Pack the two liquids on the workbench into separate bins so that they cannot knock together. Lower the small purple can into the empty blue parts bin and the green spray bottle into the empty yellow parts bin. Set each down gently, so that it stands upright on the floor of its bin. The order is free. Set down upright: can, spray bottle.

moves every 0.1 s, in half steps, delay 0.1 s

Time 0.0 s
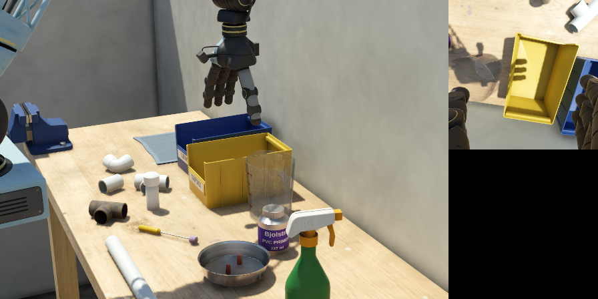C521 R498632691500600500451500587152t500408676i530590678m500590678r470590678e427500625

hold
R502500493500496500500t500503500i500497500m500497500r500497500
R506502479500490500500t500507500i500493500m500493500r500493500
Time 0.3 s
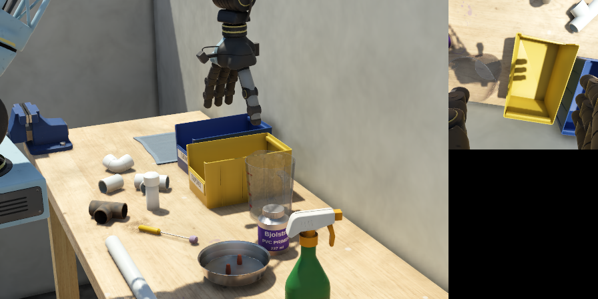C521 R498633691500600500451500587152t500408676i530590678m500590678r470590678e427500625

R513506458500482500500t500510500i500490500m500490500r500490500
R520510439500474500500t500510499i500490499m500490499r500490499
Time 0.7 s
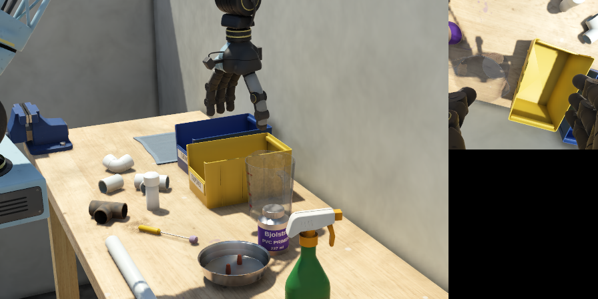C521 R501634681500600500438500579135t500419676i530577678m500577678r470577678e429499621

R529516402500462500500t500507500i500490500m500490500r500490500
R530516400501462502500t500507500i500489500m500489500r500489500
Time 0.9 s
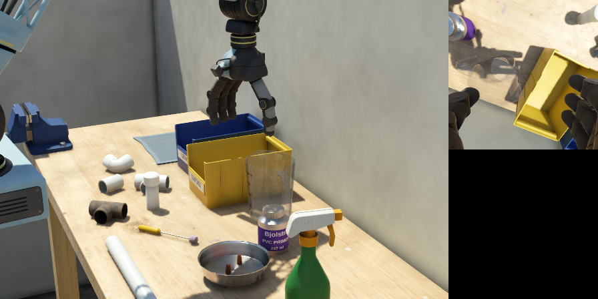C521 R504636671500600500428500569125t500423676i530571678m500571678r470571678e431498616

R531516401500462500500t500507499i500489500m500489500r500489500
R531518401500462500500t500508499i500495500m500495500r500495500
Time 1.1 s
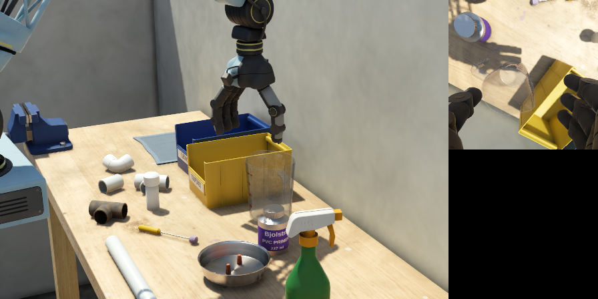C521 R507638661500600501419500559114t500428676i530565678m500565678r470565678e433497610

R531518401500462500500t500508500i500495500m500495500r500495500
R530518400500462500500t500509500
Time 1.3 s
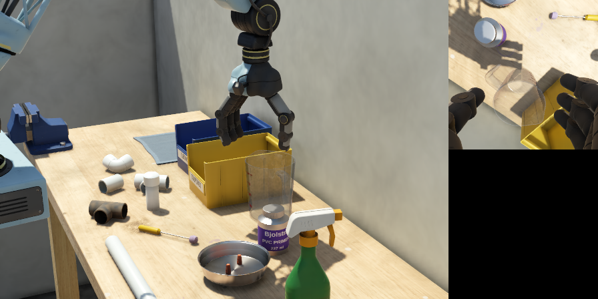C521 R510640650500600501411500547106t500432676i530561678m500561678r470561678e435496604

R531524401500462500500t500501500e522504457
R530530406500462500500t500510500i500492500m500492500r500492500e524508458
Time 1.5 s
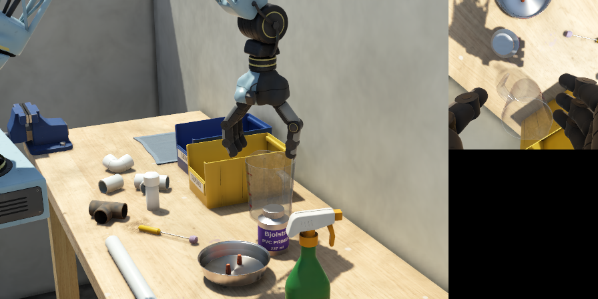C521 R513642640500600501406500533099t500436676i530559678m500559678r470559678e437496598

R525538418498464501500t500501500i500499500m500499500r500499500
R520544432498468501500t500503500
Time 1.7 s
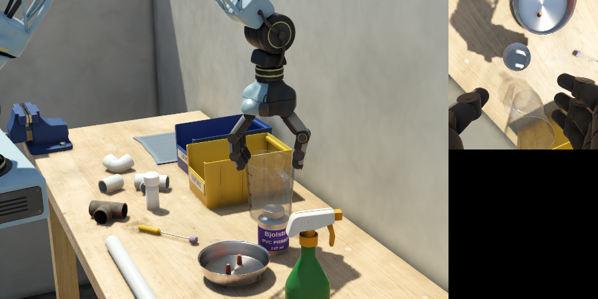C521 R516645630500600501402500520093t500439676i530555678m500555678r470555678e439497594

R513544456500474500500
R507540477499480498500
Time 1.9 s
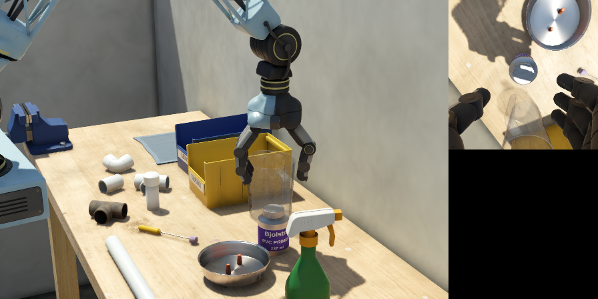C521 R518650624499600500400499509094t500439676i530557678m500557678r470557678e443499590

R503526491499488498500
hold
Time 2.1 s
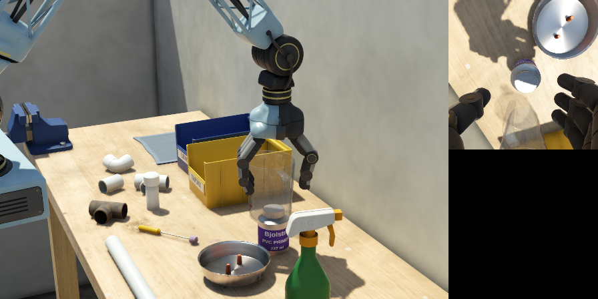C521 R519654622500600500400500502094t500440676i530557678m500557678r470557678e446501588

hold
R498498501500500500500
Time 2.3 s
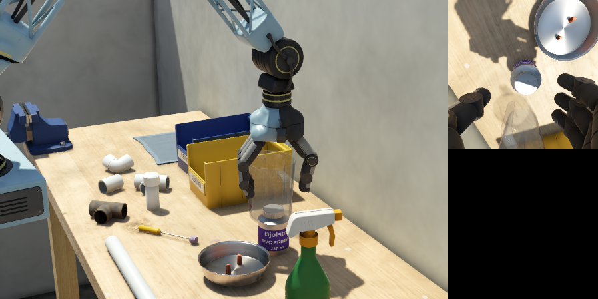C521 R519654622500600500400500501094t500440676i530557678m500557678r470557678e447502588

hold
R501504502
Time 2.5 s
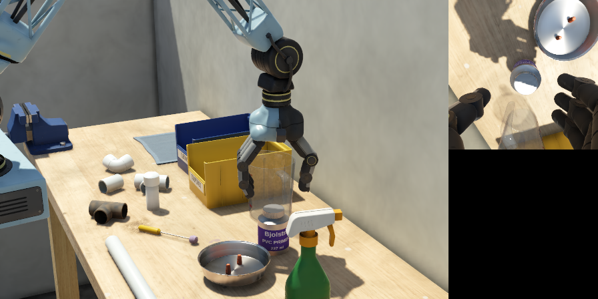C521 R519654622500600500400500501094t500440676i530557678m500557678r470557678e447502588

R500518500
R498538501
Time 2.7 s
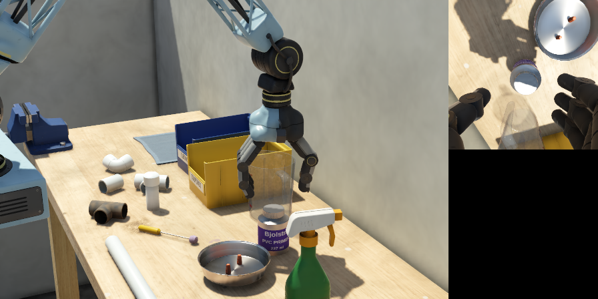C521 R519655622500600500400500501094t500440676i530557678m500557678r470557678e447502588

R496562499
R496578499
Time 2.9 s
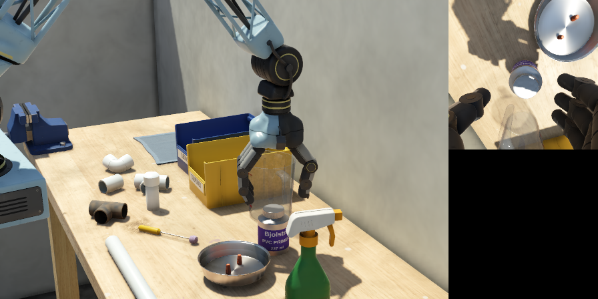C521 R519660622500600500400500501094t500440676i530557678m500557678r470557678e449504589

R498580501
R500570500
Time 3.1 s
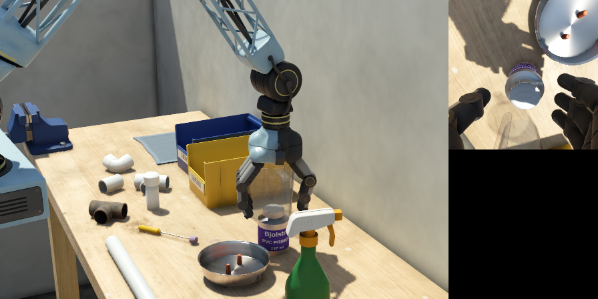C521 R518669622499600500400499501094t500440676i530557678m500557678r470557678e453507590

R499552498
R499536498
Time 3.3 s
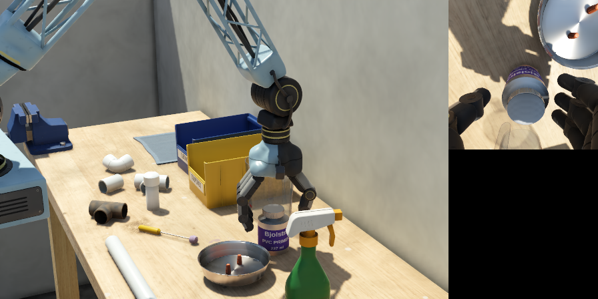C521 R518676622499600500400499501094t500440676i530557678m500557678r470557678e458512591

R498518501
hold
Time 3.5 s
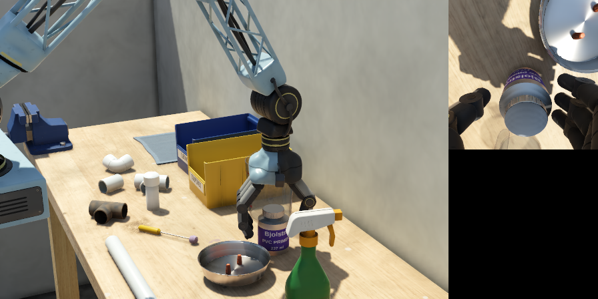C521 R518679622499600500400499501094t500440676i530557678m500557678r470557678e460514592

hold
Rt500502500i500498500m500498500r500498500
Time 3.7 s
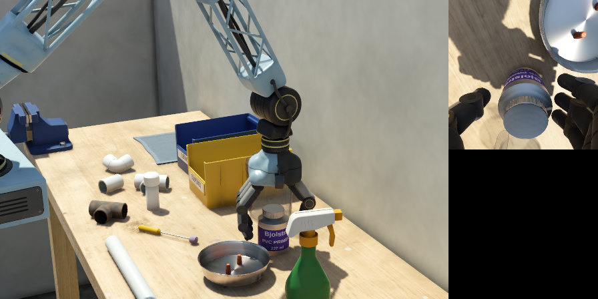C521 R518679622500600500400500501094t500440676i530557678m500557678r470557678e461515592

Rt500505500i500494500m500494500r500494500
Rt500509500i500491500m500491500r500491500
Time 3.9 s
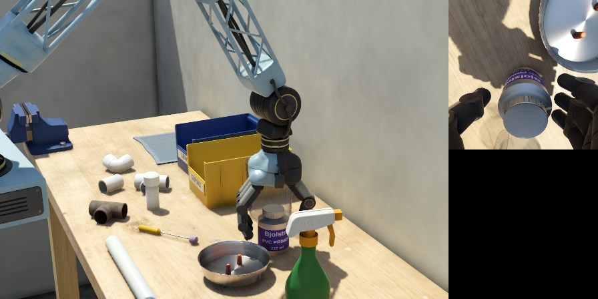C521 R518679622500600500400500501093t500440676i530556678m500556678r470556678e460514592

Rt500511500i500489500m500489500r500489500
Rt500510500i500489500m500489500r500489500
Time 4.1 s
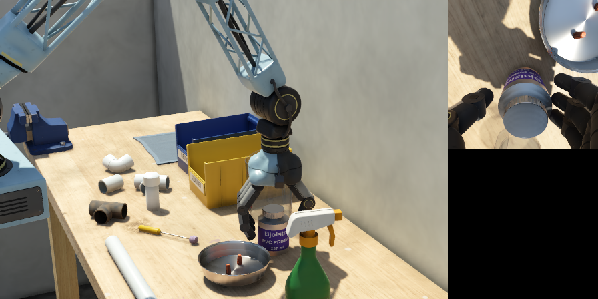C521 R518679622500600500400500501082t500445676i530551678m500551678r470551678e460514592

Rt500510500i500488500m500488500r500488500
Rt500510500i500488500m500488500r500488500
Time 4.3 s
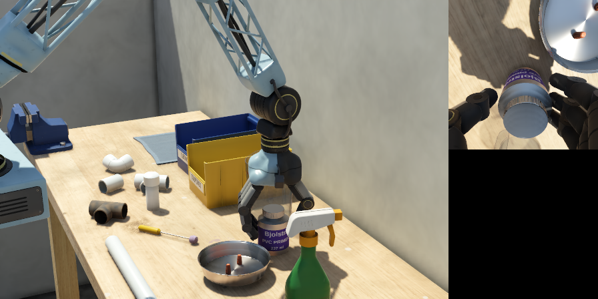C521 R518679622500600500400500501070t500451676i530544678m500544678r470544678e460514592

Rt500511500i500488500m500502500r500488500
Rt500505499i500499500m500498500r500499500
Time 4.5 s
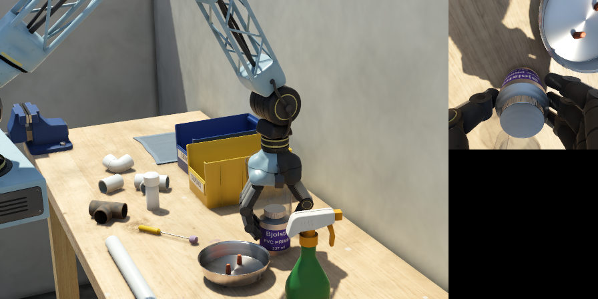C521 R518679622500600500400500501062t500455676i530537678m500541678r470537678e460514592

R500500500t500514497i500497499m500491498r500497499
Rt500522494i500493498m500481497r500493498
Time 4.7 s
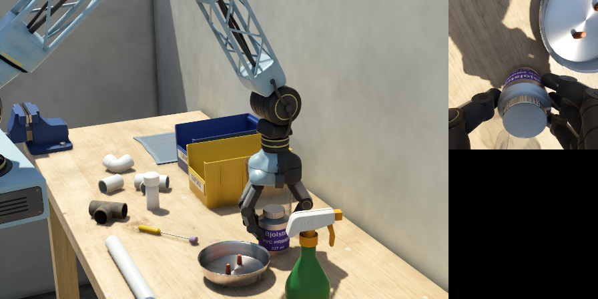C521 R518679622500600500400500501063t500457676i530534678m500543678r470534678e460514592

Rt500524493i500491497m500481496r500491497
Rt500526492i500487497m500475495r500489497
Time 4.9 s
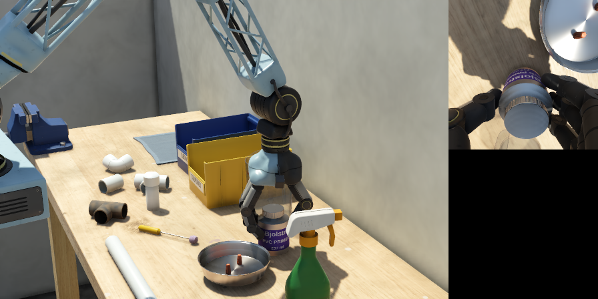C521 R518679622500600500400500501060t500460675i530533677m500543678r470531677e460514592

Rt500526493r500491498
hold
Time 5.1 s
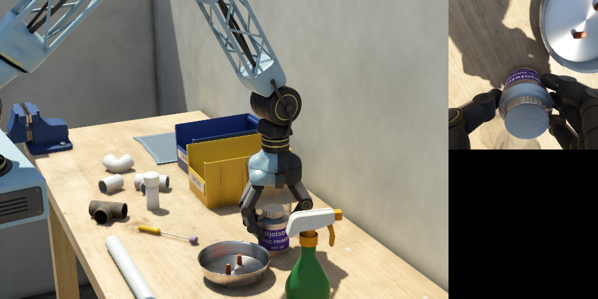C521 R518679622500600500400500501060t500460675i530532677m500543678r470530676e460514592

Ri500489498m500475495
hold
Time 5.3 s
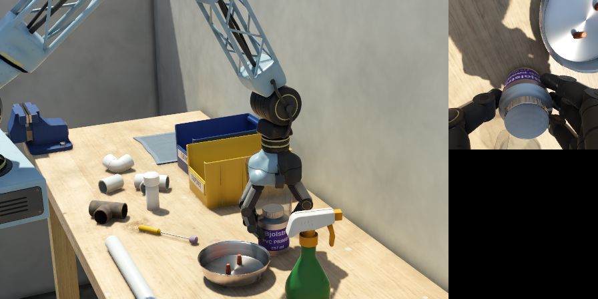C521 R518679622500600500400500501060t500460675i530532677m500543678r470530677e460514592

R500496500
R500484500
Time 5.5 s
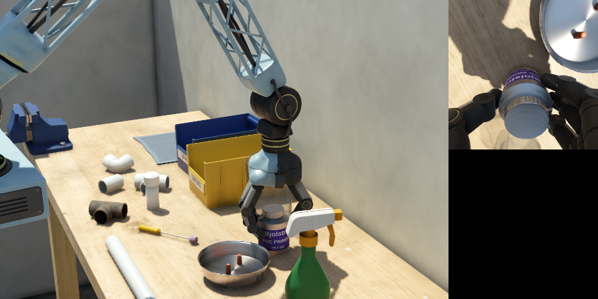C521 R518679622500600500400500501060t500460675i530532677m500543678r470530677e460514592

R500468500
R500446500e469468496
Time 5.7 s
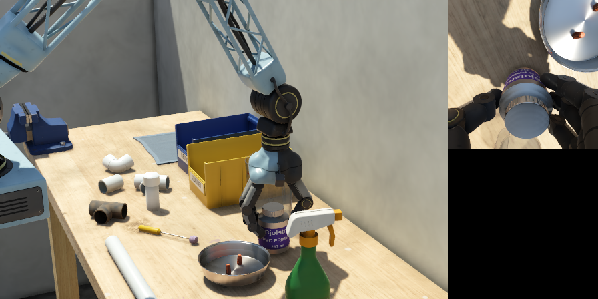C521 R518677622500600500400500501060t500460675i530532677m500543678r470530677e460514592

R500426500
R500408500500498500500
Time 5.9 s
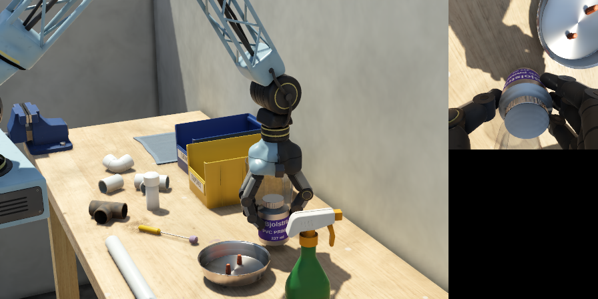C521 R518671622500600500400500501060t500460675i530532677m500543678r470530677e457511591

R499396503500496500500
R496392512500494500500
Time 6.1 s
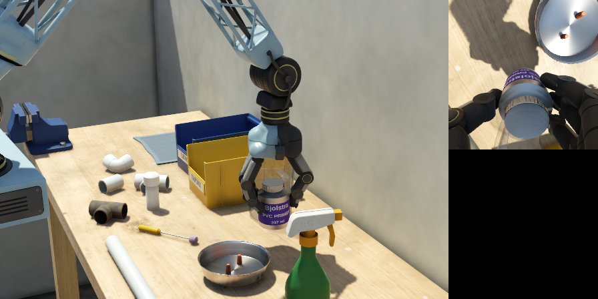C521 R518661622500600500400500500060t500460675i530532677m500543678r470530677e452506590

R492396532500494500500
R487412555500492500500
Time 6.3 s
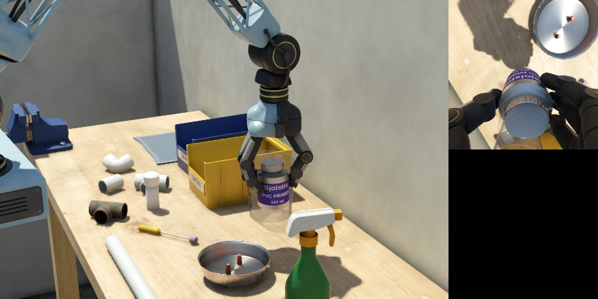C521 R518650624500600500400500498060t500460675i530532677m500543678r470530677e445500588

R481430578501490502500
R476458594499490503500
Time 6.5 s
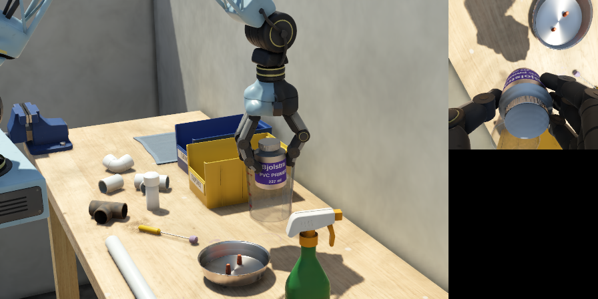C521 R516641630501600501400501495060t500460675i530532677m500543678r470530677e440497588

R474478606498490501500e492502547
R473494610500490500500e498508551
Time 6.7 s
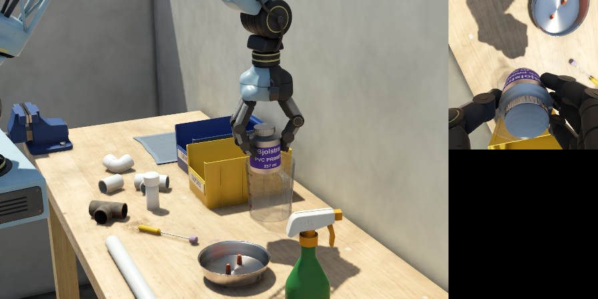C521 R513637640500600500400500491060t500460675i530532677m500543678r470530677e437496591

R471498609500490500500
R472498606500492500500
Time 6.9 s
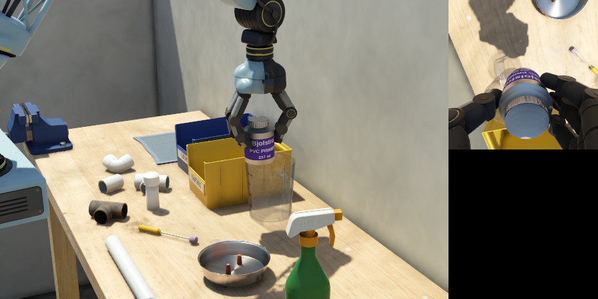C521 R511637652500600500401500488060t500460675i530532677m500543678r470530677e437496597

R473498608502492499500
R471500609502490499500
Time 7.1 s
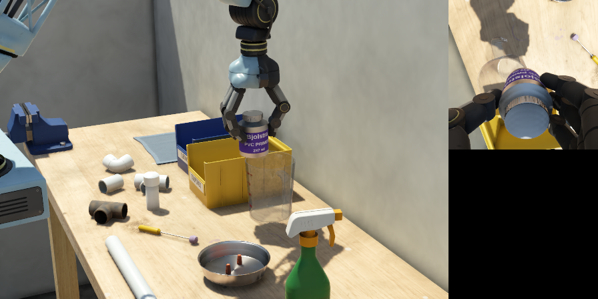C521 R508637663500600499401500485060t500460675i530532677m500543678r470530677e438498602

R471500609502490499500
R473498608500490500500
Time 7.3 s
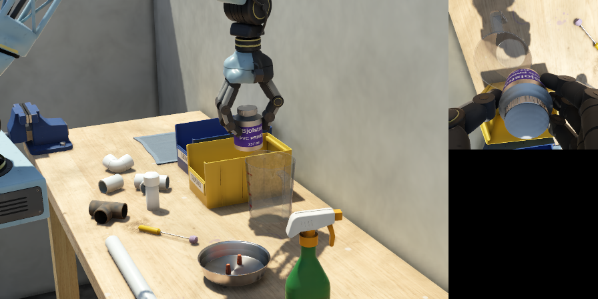C521 R505637675500600500402500481060t500460675i530532677m500543678r470530677e439500607

R473498608500490500500
R473498608502490499500
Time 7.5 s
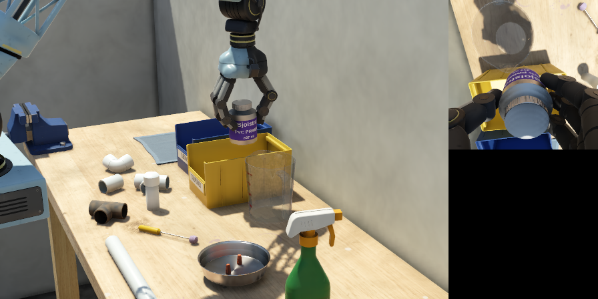C521 R502637686500600499403500478060t500460675i530532677m500543678r470530677e440502612

R471498609502490499500
R472498606500490500500e502530563
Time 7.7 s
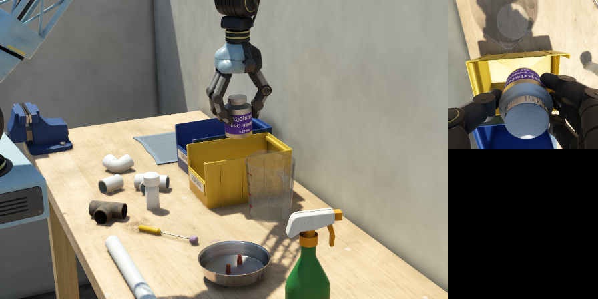C521 R499637698500600500403500474060t500460675i530532677m500543678r470530677e441505618

R473500608500490500500e500534565
R473500608502492499500e502536563
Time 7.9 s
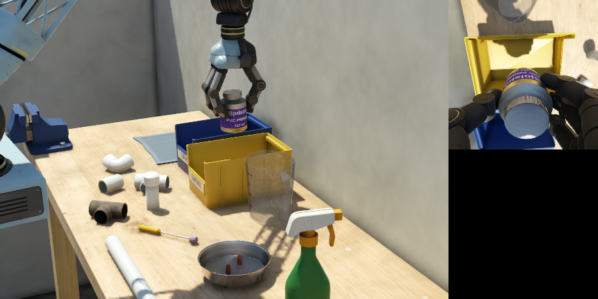C521 R496637709500600499404499471060t500460675i530532677m500543678r470530677e441508625

R470498607502492499500e501540561
R472498606502490499500e500542563
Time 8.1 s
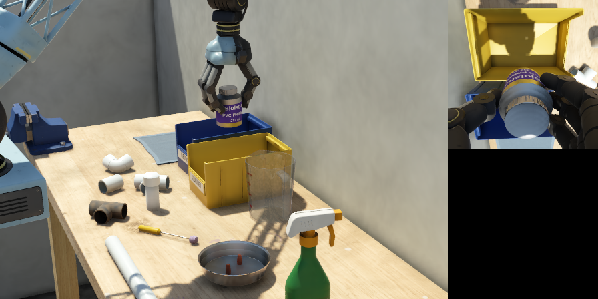C521 R494637721500600500405500468060t500460675i530532677m500543678r470530677e442512632

R473504602502490499500
R478510587502492499500
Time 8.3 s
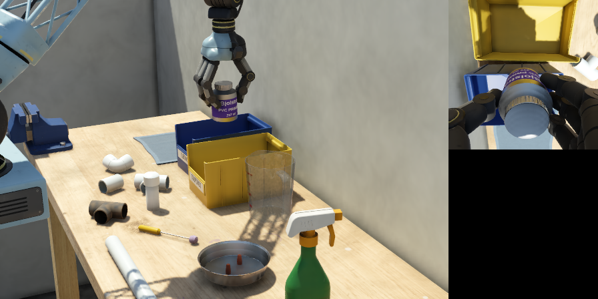C521 R491637732500600500407499464060t500460675i530532677m500543678r470530677e442517638

R482516567502492499500
R489520542502494499500
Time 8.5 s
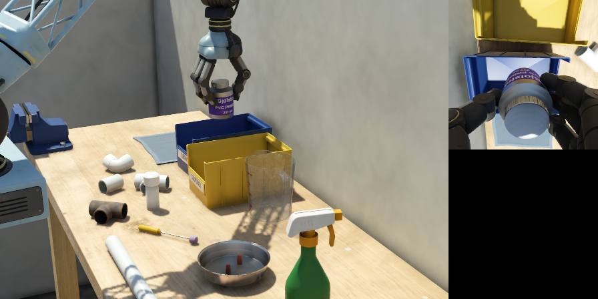C521 R488638741500600500408499462060t500460675i530532677m500543678r470530677e442522645

R493522523502496499500
R498514507
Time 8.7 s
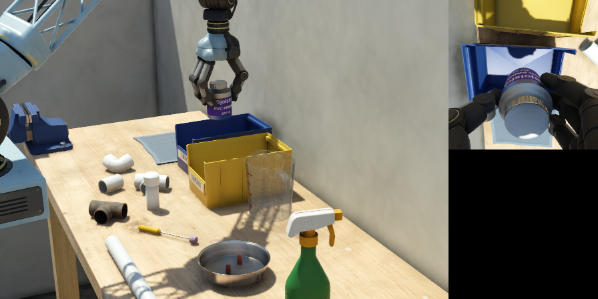C521 R487641745500600500408500460060t500460675i530532677m500543678r470530677e442525648

R501502502
hold
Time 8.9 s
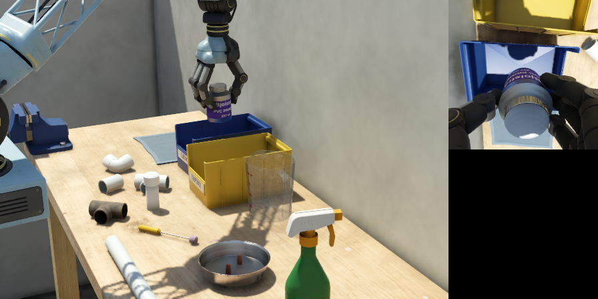C521 R487642745500600500409500459060t500460675i530532677m500543678r470530677e443527649

hold
hold
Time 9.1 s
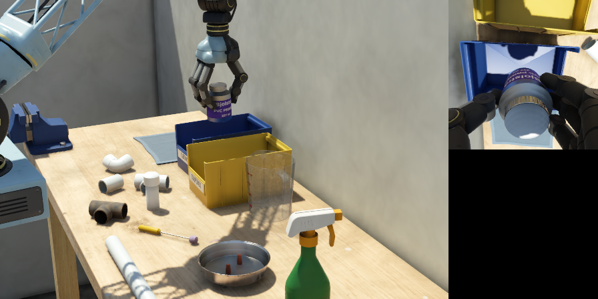C521 R487642746500600500409500459060t500460675i530532677m500543678r470530677e443527649

hold
hold
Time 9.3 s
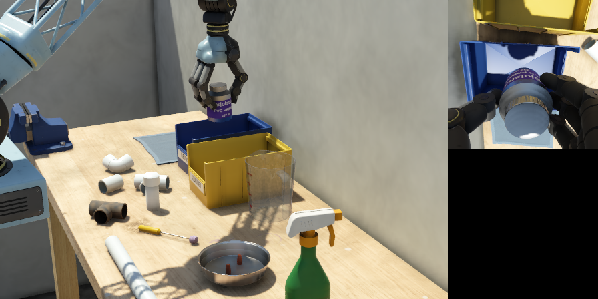C521 R487642746500600500409500459060t500460675i530532677m500543678r470530677e443527649

hold
R499512498
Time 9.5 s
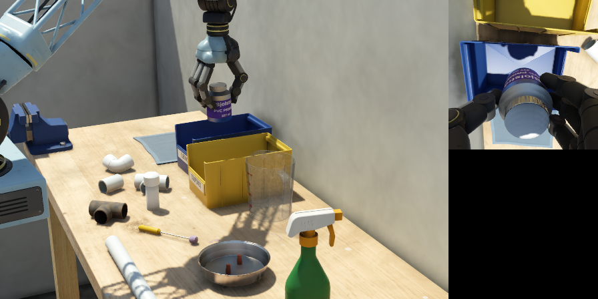C521 R487642745500600501409500459060t500460675i530532677m500543678r470530677e443527649

R499530498
R499556498
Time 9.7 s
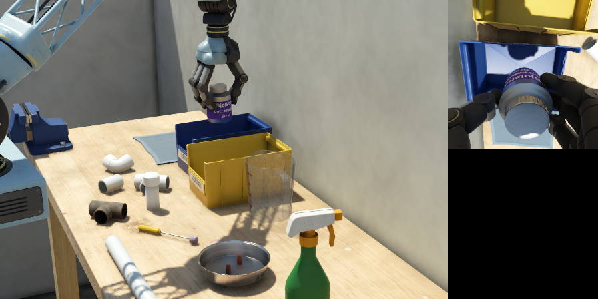C521 R487644745500600500409500459060t500460675i530532677m500543678r470530677e443527649

R499574498
R499592498
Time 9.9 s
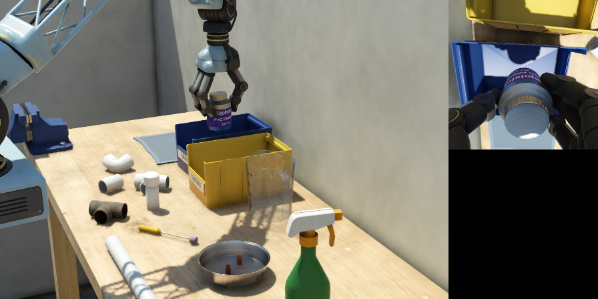C521 R487651745500600500409500459060t500460675i530532677m500543678r470530677e444529650

R500596500500498500500
R497590499
